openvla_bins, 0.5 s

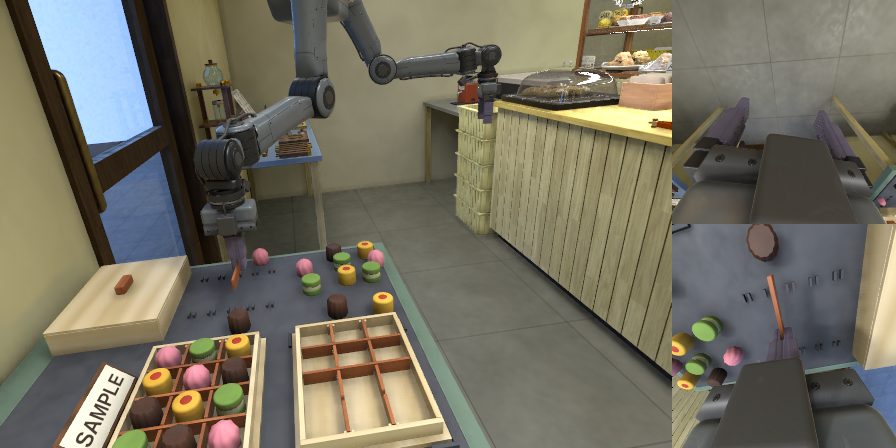R -192 76 796, 8 92 38, -99 10 -4, 3. L 539 -385 1453, 8 92 39, -14 40 -91, 94. Base. Camera 1369, -8 -92 -39

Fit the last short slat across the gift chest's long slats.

166 134 72 132 192 156 0 128 128 128 128 128 128 255 128 128 128
